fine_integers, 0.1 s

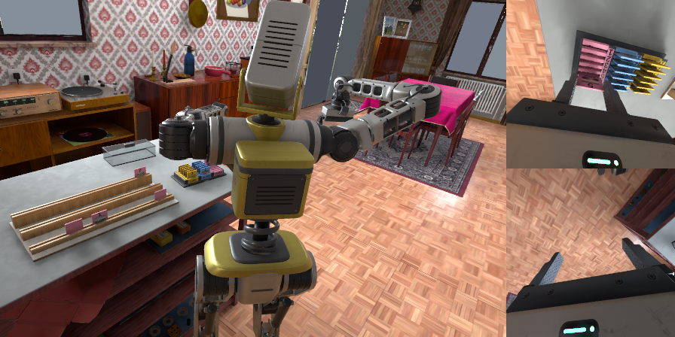R 350 -356 270, 0 0 -100, 0 100 0, 110. L 585 83 77, -6 11 -99, -51 85 13, 47. Base. Camera -728 207 684, 87 -21 -44, -19 -98 10
34977,-35601,27030,-19,-31414,1,11000,58482,8257,7718,8283,-29897,-1912,4735,0,0,0

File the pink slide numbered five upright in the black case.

34977,-35604,27030,-18,-31413,2,11000,58513,8192,7418,8285,-29894,-1908,4253,-1,-1,1
